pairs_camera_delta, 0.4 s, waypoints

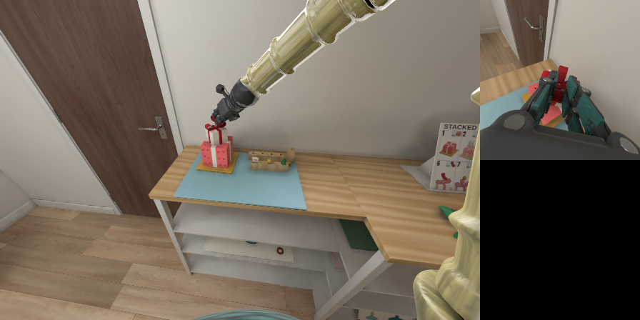R -90 -187 712, -48 11 87, 80 -35 48, 18. Camera 544, 0 -81 -58

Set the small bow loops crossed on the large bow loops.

position x=-11 y=-9 z=+22 rotation rx=+0.0 ry=+1.2 rz=+0.9 grip=-5
